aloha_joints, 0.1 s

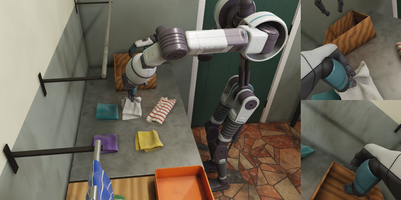R joints 11 31 0 128 19 -71 20, 609 -313 1035, 34 0 -94, 94 0 34, 45, tips 21 25 153, 30 90 155, 6 91 155. L joints 106 15 -143 84 2 20 85, 659 -44 886, 0 -4 -100, -6 100 -4, 5, tips 20 -39 154, 29 -64 155, 6 -64 156. Torso joints 567. Base. Camera 666 1351 1913, -7 -79 -60, -100 10 -1
[1.853, 0.259, -2.496, 1.460, 0.029, 0.354, 1.482, 0.04, 0.020, -0.039, 0.154, 0.029, -0.064, 0.155, 0.006, -0.064, 0.156, 0.195, 0.549, -0.005, 2.230, 0.328, -1.247, 0.350, 0.38, 0.021, 0.025, 0.153, 0.030, 0.090, 0.155, 0.006, 0.091, 0.155, 0.567, 0.000, 0.000, 0.000]

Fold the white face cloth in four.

[1.861, 0.262, -2.497, 1.470, 0.031, 0.342, 1.486, 0.00, 0.024, -0.066, 0.144, 0.029, -0.045, 0.147, 0.006, -0.055, 0.151, 0.194, 0.549, -0.005, 2.230, 0.328, -1.247, 0.350, 0.38, 0.021, 0.025, 0.153, 0.030, 0.090, 0.155, 0.006, 0.091, 0.155, 0.567, 0.000, 0.000, 0.000]
